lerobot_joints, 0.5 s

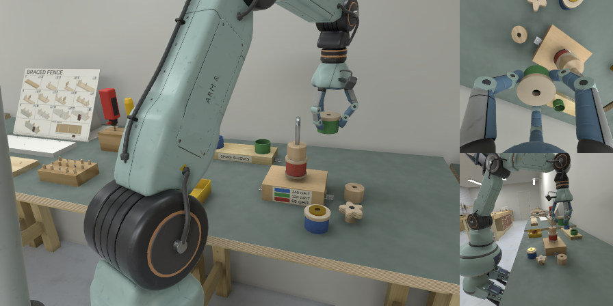R joints 21 21 75 4 73 -112, 501 -186 200, 1 0 -100, 0 100 0, 48, tips 0 -32 146, 28 16 147, -28 16 147. Torso joints 167. Base. Camera -312 -226 458, 86 33 -40, 34 -94 -5
{"j1.pos": 21.0, "j2.pos": 20.8, "j3.pos": 75.4, "j4.pos": 4.1, "j5.pos": 73.2, "j6.pos": -111.8, "grip.pos": 34, "thumb_x.pos": 0.0, "thumb_y.pos": -31.7, "thumb_z.pos": 146.4, "index_x.pos": 27.6, "index_y.pos": 15.8, "index_z.pos": 146.7, "middle_x.pos": -27.8, "middle_y.pos": 16.1, "middle_z.pos": 146.5, "t1.pos": 167.1, "forward.pos": 0.0, "left.pos": 0.0, "turn_left.pos": 0.0}

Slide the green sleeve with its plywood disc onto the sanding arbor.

{"j1.pos": 16.7, "j2.pos": 11.1, "j3.pos": 78.6, "j4.pos": 3.3, "j5.pos": 79.8, "j6.pos": -107.0, "grip.pos": 23, "thumb_x.pos": 0.0, "thumb_y.pos": -23.7, "thumb_z.pos": 143.8, "index_x.pos": 17.0, "index_y.pos": 9.6, "index_z.pos": 143.1, "middle_x.pos": -18.5, "middle_y.pos": 10.6, "middle_z.pos": 143.2, "t1.pos": 167.1, "forward.pos": 0.0, "left.pos": 0.0, "turn_left.pos": 0.0}
